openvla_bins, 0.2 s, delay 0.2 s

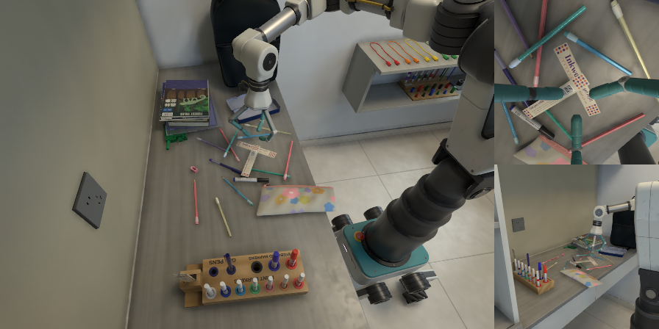R 30 -87 889, -2 70 71, 99 -9 12, 38, tips 0 -26 168, 22 12 167, -22 13 167. Base. Camera 697, -3 -61 -79

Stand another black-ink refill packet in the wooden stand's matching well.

128 128 128 128 128 128 55 128 128 128 128 128 128 128 128 128 128 128 128
